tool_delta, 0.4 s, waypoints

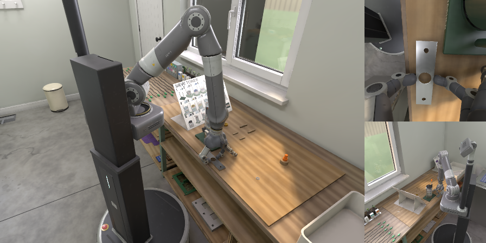R 160 765 843, 0 100 0, 88 0 48, 35, tips 0 -31 159, 30 124 157, 0 28 161, -30 121 160. Base. Camera 780, 0 53 85, 100 0 0

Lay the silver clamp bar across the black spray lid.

R500500500500500500482t500515494i500489509m500482492r500491507 B500500500
